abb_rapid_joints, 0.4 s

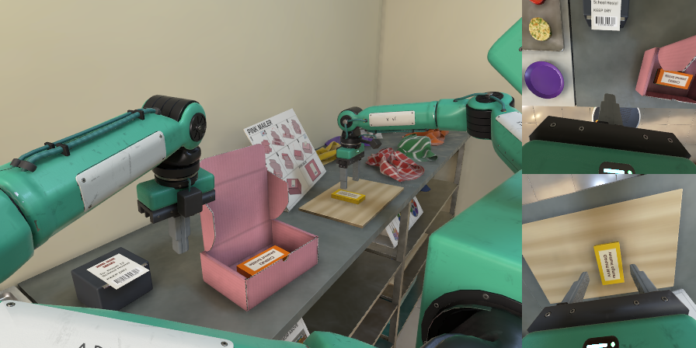R joints 111 49 -120 68 -73 84 3, 693 -477 74, -1 -1 -100, -18 98 -1, 77. L joints 118 53 -96 116 105 -94 66, 511 236 202, 13 0 -99, 6 -100 1, 0. Torso joints 495. Base. Camera 19 463 501, 73 -60 -33, -65 -76 -4
T_ROB_R: MoveAbsJ [111.1,49.2,-120.0,67.5,-72.6,83.6,3.1], vmax, fine, tool0;
T_ROB_R: g_MoveTo 77.4;
T_ROB_L: MoveAbsJ [118.0,52.7,-95.9,115.7,105.3,-93.9,66.1], vmax, fine, tool0;
T_ROB_L: g_MoveTo 0.0;
Set_torso [494.6];
Set_base [0.0,0.0,0.0];

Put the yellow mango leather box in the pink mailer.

T_ROB_R: MoveAbsJ [109.2,49.3,-119.9,67.8,-73.1,81.6,3.4], vmax, fine, tool0;
T_ROB_L: g_MoveTo 0.4;
Set_base [0.0,-0.1,0.0];
